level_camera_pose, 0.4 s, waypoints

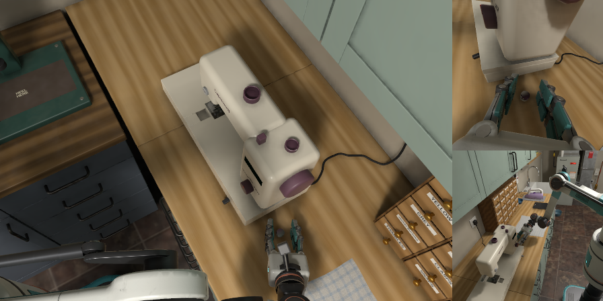R 155 977 245, 3 56 83, 100 0 -4, 48. Camera 1016, 1 90 43, 100 -1 0
R539744311503556583600500496048

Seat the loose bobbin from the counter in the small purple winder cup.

R539745311503556583600501496000
